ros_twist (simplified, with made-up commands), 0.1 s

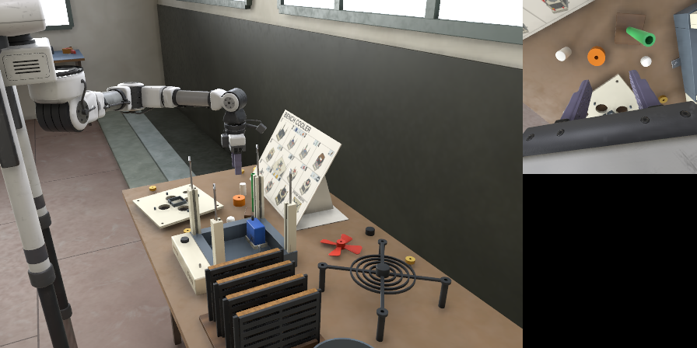R 727 43 152, -1 0 -100, -24 -97 1, 57. Base. Camera 231 -1260 725, 38 84 -40, 91 -42 -2

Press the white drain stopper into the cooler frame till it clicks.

twist: {linear: {x: 0.110, y: 0.188, z: -0.089}, angular: {x: 0.01, y: -0.06, z: -0.20}}
gripper: {position: 0.044}
cmd_vel: {linear: {x: 0.000, y: 0.000}, angular: {z: 0.00}}
